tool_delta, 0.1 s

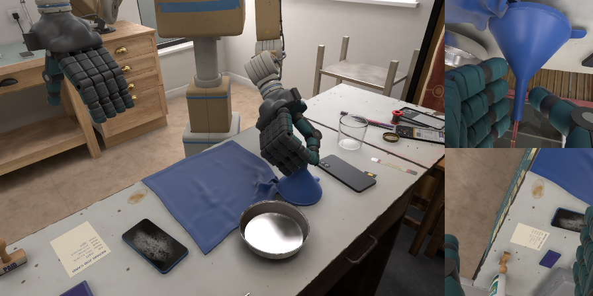R -330 273 629, 0 100 -9, 90 -4 -43, 156, tips 0 -96 181, 43 93 184, 14 93 184, -14 93 184, -43 93 184. L 169 443 605, 31 59 -75, 85 18 49, 25, tips 0 26 180, 43 -25 183, 14 -25 183, -14 -25 183, -43 -25 183. Camera 550, -3 55 83, 100 6 0

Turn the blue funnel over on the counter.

R500500500500500500500 L500500499500500500492t500495498i500502500m500502500r500502500l500502500
